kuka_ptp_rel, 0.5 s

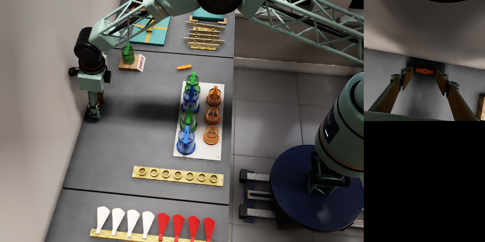R joints -1 63 64 0 45 -2, 1074 16 849, 13 0 -99, 5 -100 0, 77. Torso joints 159. Base. Camera 650 799 1979, 5 -55 -84, -99 -10 0

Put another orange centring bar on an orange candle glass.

PTP_REL {A1 0.03, A2 0.02, A3 -0.06, A4 0.00, A5 0.07, A6 -0.03}
GRIP(59.4)
